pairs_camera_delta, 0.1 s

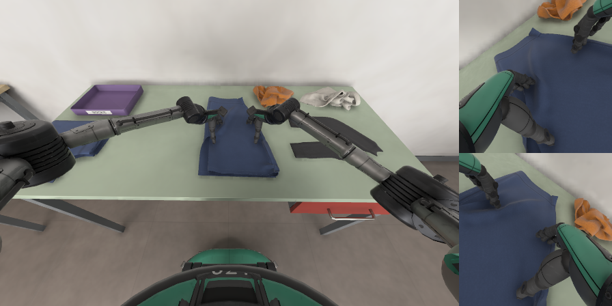R 100 -96 672, -21 60 77, -17 -80 58, 96, tips 15 -12 123, 21 106 124, 4 106 125, -13 107 122, -27 101 104. L -55 -96 677, 20 61 77, -18 79 -58, 96, tips 15 12 123, 21 -106 124, 4 -106 126, -13 -108 121, -28 -104 103. Base. Head 0 46. Camera 1298, 0 -61 -79

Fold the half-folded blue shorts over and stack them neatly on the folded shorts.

R: position x=+0 y=+1 z=+1 thumb thumb_x=+0 thumb_y=+0 thumb_z=+0 index index_x=+0 index_y=+0 index_z=+0 middle middle_x=+0 middle_y=+0 middle_z=+0 ring ring_x=+0 ring_y=+0 ring_z=-1 little little_x=-1 little_y=+3 little_z=-2 | L: position x=+0 y=+1 z=+1 rotation rx=-0.1 ry=+0.0 rz=+0.0 thumb thumb_x=+0 thumb_y=+0 thumb_z=+0 index index_x=+0 index_y=+0 index_z=+0 middle middle_x=+0 middle_y=+0 middle_z=+0 ring ring_x=+0 ring_y=+1 ring_z=+1 little little_x=+0 little_y=-1 little_z=+0 | base forward=+0 left=+0 turn_left=+0.0 | head pan=+0.1 tilt=+0.0
